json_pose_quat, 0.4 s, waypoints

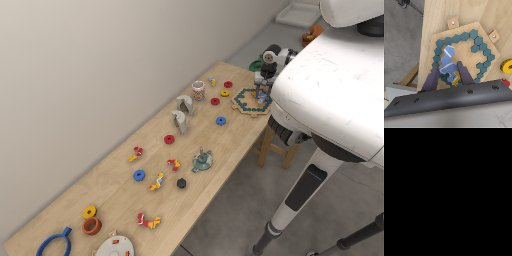R 508 -311 934, 1 1 -100, 81 59 1, 44. Base. Camera 107 476 1662, 52 -40 -75, -68 -72 -9
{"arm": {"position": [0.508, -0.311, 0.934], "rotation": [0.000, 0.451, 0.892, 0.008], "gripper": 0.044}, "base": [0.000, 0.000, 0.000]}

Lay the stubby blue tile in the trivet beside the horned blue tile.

{"arm": {"position": [0.504, -0.320, 0.913], "rotation": [0.001, 0.447, 0.895, 0.005], "gripper": 0.035}, "base": [-0.001, 0.000, 0.000]}
